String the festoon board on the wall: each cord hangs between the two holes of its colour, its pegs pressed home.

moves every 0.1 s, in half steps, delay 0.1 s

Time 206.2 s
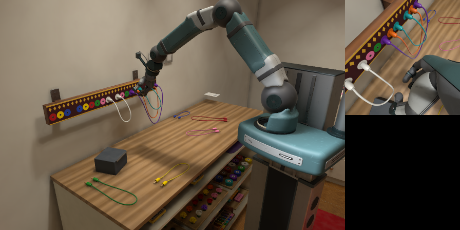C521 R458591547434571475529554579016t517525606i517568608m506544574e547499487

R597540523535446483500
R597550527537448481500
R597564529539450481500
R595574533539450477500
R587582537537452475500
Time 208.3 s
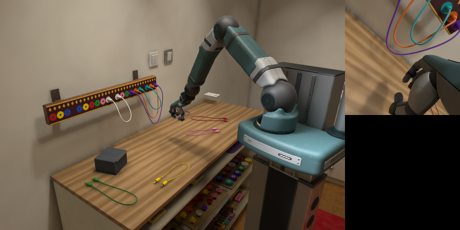C521 R507637580507599508436498576016t517525606i517568608m506544574e553514512

B500500440
R500502500 B500500433
B500500429
R502502500 B500500427
B500500427
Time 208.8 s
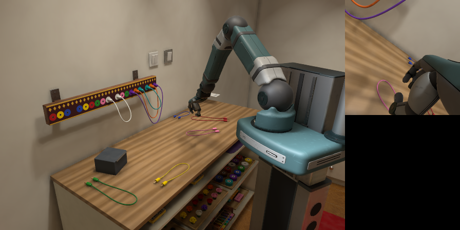C521 R539637599509599506457498590016t517525606i517568608m506544574e568514524

B500500432
R500502500500500500500 B500500441
B500500452
B500500465
R500502500 B500500479
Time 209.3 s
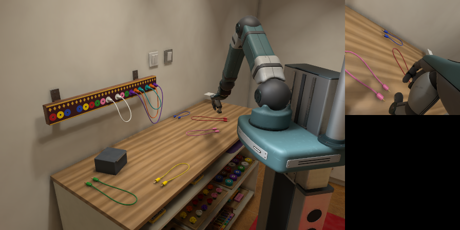C521 R569637609510599504476498597016t517525606i517568608m506544574e579514529

R497502499
hold
hold
hold
E499500
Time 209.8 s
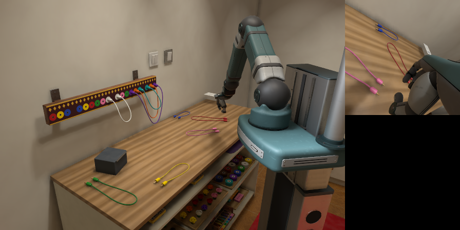C521 R574637610510599504480498598016t517525606i517568608m506544574e582514529

E486499
E459499
E425498
E398497
E386497
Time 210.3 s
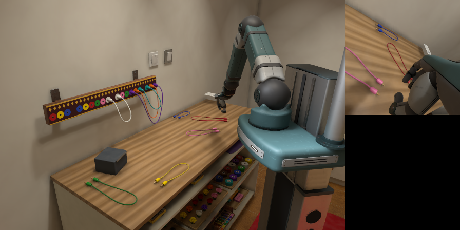C521 R574637610510599504480498598016t517525606i517568608m506544574e582514529

E392497
E417498
hold
hold
hold
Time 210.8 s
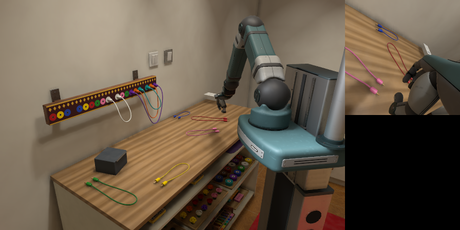C521 R574637610510599504480498598016t517525606i517568608m506544574e582514529

hold
hold
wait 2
R500526506
R501554515501498498500
R501582528501496496500
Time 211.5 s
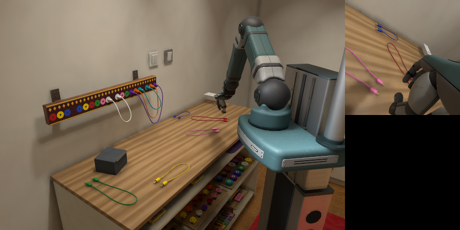C521 R574640611510599504480498598016t517525606i517568608m506544574e581518532

R500600536501496496500
R499606533501496496500
R499600525501496496500
R500580513
R501558504
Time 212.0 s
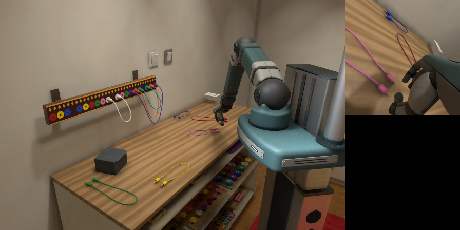C521 R574663618513599504476499597016t517525606i517568608m506544574e581537542

R500532500
R502512501
hold
hold
R516508504499508504500t500502500
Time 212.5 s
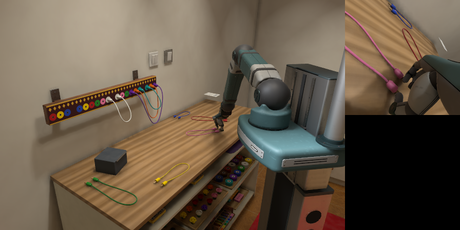C521 R574671619513599505476498597016t517525606i517568608m506544574e581544544

R528518506498514506500t500506498i501494498m500500499
R518526502498510506500t500503500i500497500m499500500
R499530497t500508497i501492497m500500498
R482520496500498500500t500499501i500501501m500500501
R475510493500496500500t500505498i501494498m500500499
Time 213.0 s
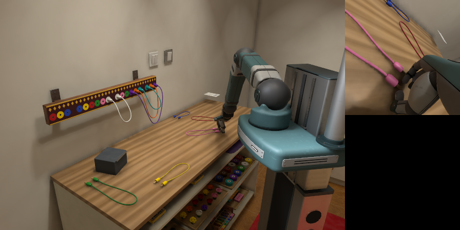C521 R577675619510599503482499598009t518530605i518564607m506544574e583548545

R474502495502496501500t500496502i499503502m500500501
R479500494502496501500t500497501
R486500497i499504502
Ri500502500
hold
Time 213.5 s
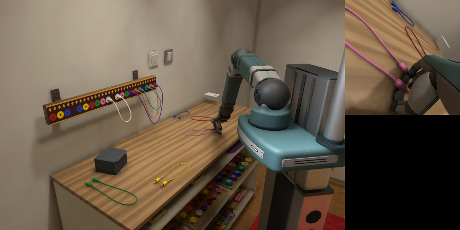C521 R572676618510599504479498598010t517529606i517565608m506544574e580548545

hold
hold
hold
R496504499t500503500i500497500
R494504498500498500500t500505500i500495500
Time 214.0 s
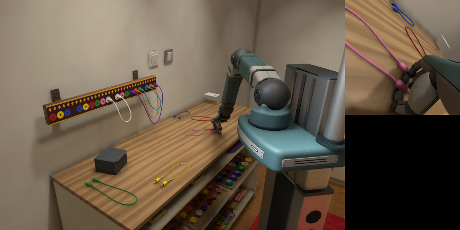C521 R572676618510599504479498598011t517528606i518566607m506544574e580548545

hold
R498502499i500495500
Ri500495500
Rt500499499i500498499
R500502500t501503497i501495497m500500497
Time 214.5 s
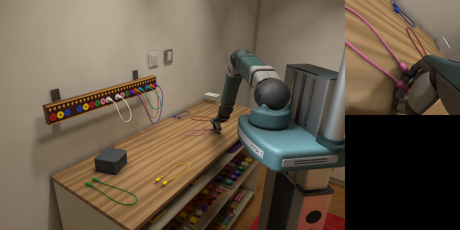C521 R571676618510599504478498598004t517533607i518561608m506544574e579548545

Rt501508496i502492495
Rt501509496m500500497
Rt501510496i502490495m500500497
Ri501490496m500500497
Rm500500497
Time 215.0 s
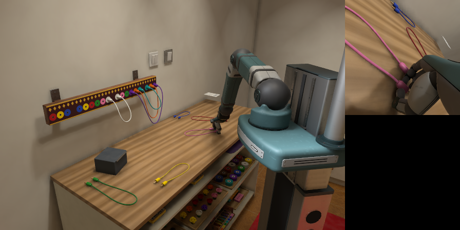C521 R571676618510599504478498598002t518534605i519559607m506544570e579548545

Rm500500497
R500488500
R500464500m500500497
R500432500
R500402500
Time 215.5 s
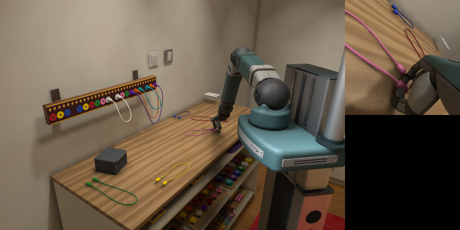C521 R571673618510599504478498598002t518534605i518559608m506544566e579545544

R500384500i502490494m500501498
R500374500
R500368500
R500368500
R500368500
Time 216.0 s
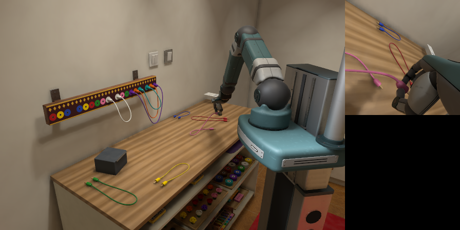C521 R571642618510599504478498598003t518534605i518559608m506545563e580521534

R500368500
R500368500
R496368501
R482374496498496499500
R461384490498492499500
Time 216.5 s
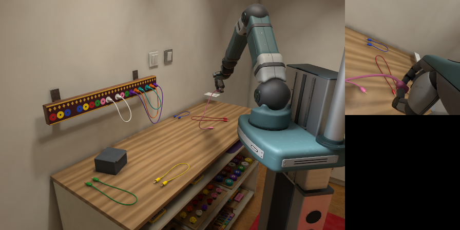C521 R570606618510599504478498598003t518534605i518559608m506545563e581502518

R436400483500488500500
R413414477500484500500
R398426472500480500500
R390438469498480499500
R399446472498482499500
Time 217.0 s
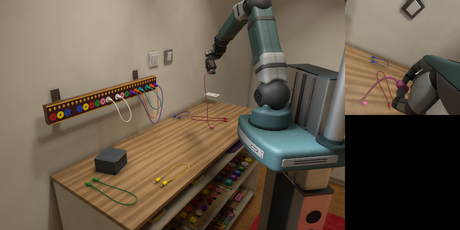C521 R552579613510599505466498594003t518534605i518559608m506545563e577493505

R424446481500486500500
R452456487500492500500
R477480492
R492496497
hold
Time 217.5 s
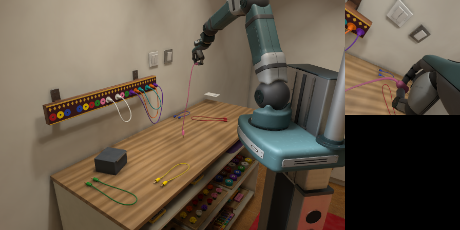C521 R536567608509599506456499590003t518534605i518559608m506545563e574491500

hold
R498502499500500500500
hold
B500500503
B500500513
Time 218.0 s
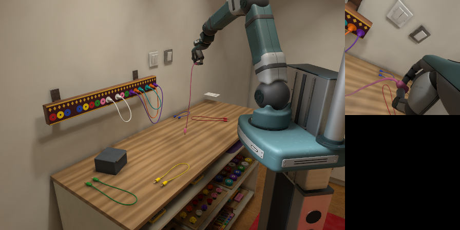C521 R535567608509599506456499590003t518534605i518559608m506545563e573491500

B500500528
R496502499 B500500543
B500500555
B500500565
R501502498 B500500571
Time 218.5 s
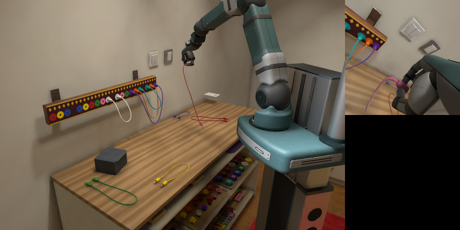C521 R519567599508599506446499584003t518534605i518559608m506545563e569491497

R499502497 B500500574
B500500572
B500500569
B500500563
B500500553
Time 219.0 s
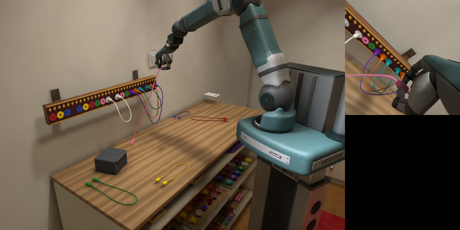C521 R486567573506599508426499567003t518534605i518559608m506545563e562491487

R500502500t501509497 B500500540
R501502501 B500500526
B500500512
R501502502
hold
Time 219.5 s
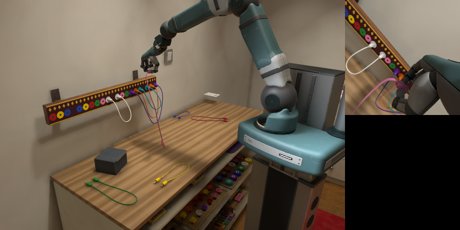C521 R473567556505599509417499556003t518534606i518559608m506545563e559491482

hold
hold
hold
hold
hold
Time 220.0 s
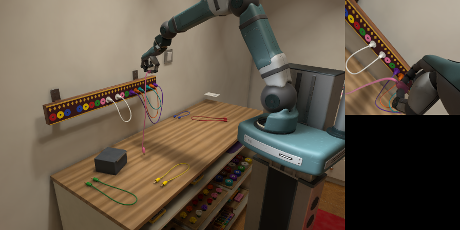C521 R473567557505599509417499556003t518534606i518559608m506545563e559491482

R521518506500504500500
R546534511500508500500
R575538517500512500500
R596538523500516500500
R613532530500520500500
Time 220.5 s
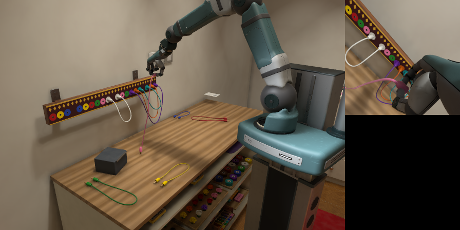C521 R482572559505599509421499561003t518534606i518559608m506545563e563489481

R622528535500522500500
R622536535500524500500
R617554532500522500500
R603578528499520498500
R587596528499518498500
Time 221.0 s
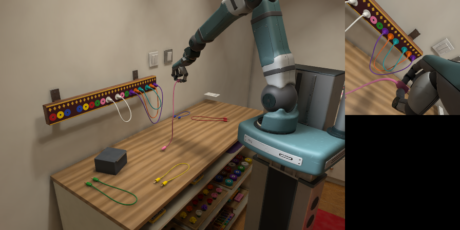C521 R512582567506599508434498575003t518534606i518559608m506545563e572486480

R567608535502514499500
R551616541502512499500
R538622541500510500500
R528622542500508500500
R518624543500506500500
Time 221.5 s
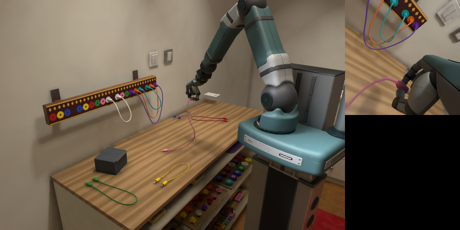C521 R528610575508599507445499583003t518534606i518559608m506545563e569494496

R509624542500504500500
R505626540503504500500
R505626540503504500500
R503628540501504502500
R501626538
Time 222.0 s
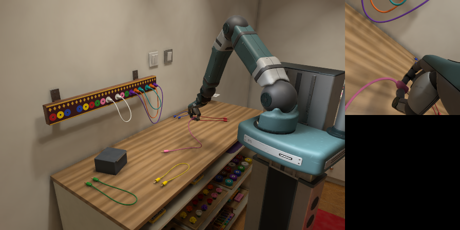C521 R531643586508599506449499586003t518534606i518559608m506545563e562516519

R505618530503502500500
R508604522501502502500
R509582513500502500500
R508558506501502502500
R504532502
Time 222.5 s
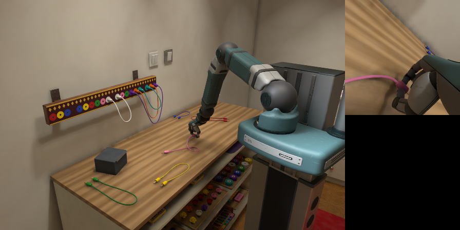C521 R533672593509599506452499587003t518534606i518559608m506545563e559541531

hold
hold
hold
Rt501505498i501494497
Rt500501500i500499500
Rt500498500i500502500
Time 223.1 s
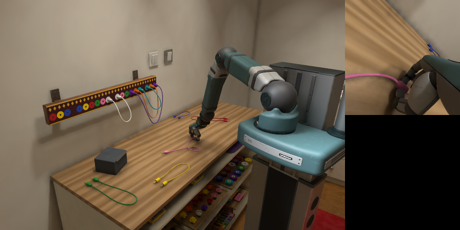C521 R533676594508599506452498588003t518534606i518559608m506545563e559545532

Rt500496500i500504500
Rt499491501i499509499m500499503
Rt499491501m500500506
Rt499496500m500500506
Rt500500499i500501500m500500506
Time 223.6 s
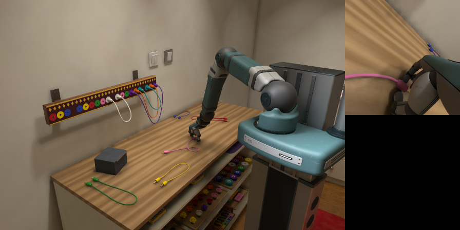C521 R533676594508599506452498588016t517525607i517567608m506544566e559545532

Rm500499505
Rm500499504
R501500502
R501496502
R500496500
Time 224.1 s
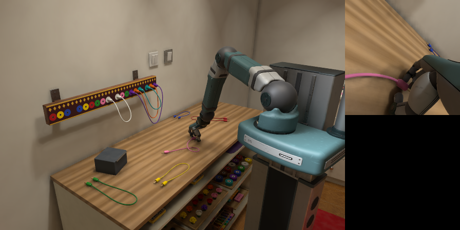C521 R533676594508599506452498588016t517525606i517569607m506543573e559545532

hold
R500500500
hold
hold
R497474497
R491448489498502504500
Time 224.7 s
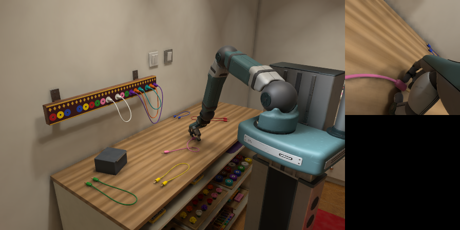C521 R533675594508599506452498588016t517525606i517569607m506543574e560544532

R468444462497512515500
R442456432495520528500
R424472415493524535500
R415484404490526540500
R411494399487524543500
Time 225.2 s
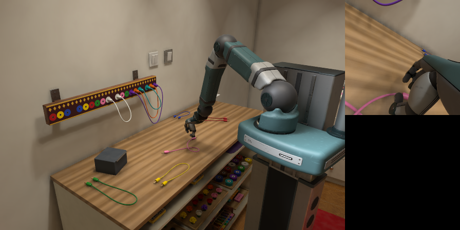C521 R522663581491600503464494593016t517525606i517569607m506543574e555531525

R410502401485522541500
R418518410484518537500
R432532424485516531500
R456544451490510522500
R479548478
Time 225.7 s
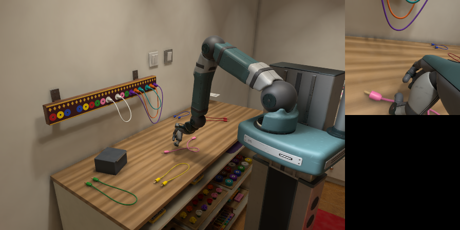C521 R500664557457590496485497599016t517525606i517569607m506543574e541534517

R494534492
hold
R499502498500500500500
hold
hold
